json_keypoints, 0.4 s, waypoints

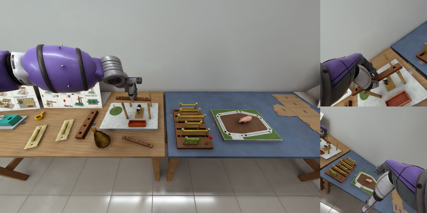R 274 -401 471, 0 0 -100, 100 0 0, 96, tips 15 -12 123, 21 106 124, 4 106 125, -13 107 122. L 579 137 198, 0 0 -100, -100 0 0, 11, tips 15 -32 124, 24 -58 126, 6 -58 125, -11 -43 56. Base. Head 0 45. Camera 154 -1 551, 71 0 -70, 0 -100 0
{"right": {"points": [274.0, -401.2, 590.7, 216.1, -400.9, 470.6, 332.1, -400.8, 470.7], "thumb": [14.9, -12.0, 123.1], "index": [21.1, 105.7, 124.2], "middle": [3.9, 106.3, 125.3], "ring": [-12.6, 106.7, 121.6]}, "left": {"points": [578.9, 137.4, 318.0, 563.2, 137.3, 198.1, 594.1, 137.4, 198.0], "thumb": [14.8, -32.0, 124.5], "index": [23.6, -57.5, 126.0], "middle": [5.8, -58.0, 125.2], "ring": [-10.6, -43.0, 55.8]}, "base": [0.0, 0.0, 0.000], "head": [0.001, 0.780]}

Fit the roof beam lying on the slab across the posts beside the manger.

{"right": {"points": [273.5, -400.6, 591.1, 215.7, -400.3, 471.0, 331.7, -400.2, 471.2]}, "left": {"points": [579.2, 134.7, 310.5, 569.4, 134.4, 190.5, 589.4, 134.4, 190.5], "thumb": [16.8, -50.3, 118.2], "index": [21.8, -47.6, 122.1], "middle": [5.5, -49.8, 121.7], "ring": [-10.8, -43.1, 55.6]}, "base": [0.1, 0.0, 0.000]}
